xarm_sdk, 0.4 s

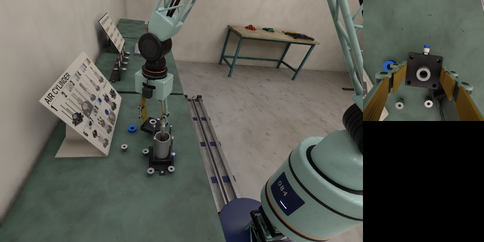R 641 -327 913, 1 0 -100, -86 50 -1, 79. Camera 660 254 1433, -19 -74 -64, -98 14 12
arm.set_servo_cartesian([640.6, -327.2, 913.4, -179.6, 0.3, -120.3])
arm.set_gripper_position(381)

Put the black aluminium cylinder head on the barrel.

arm.set_servo_cartesian([638.3, -316.0, 1007.9, -179.9, 0.3, -147.4])
arm.set_gripper_position(334)
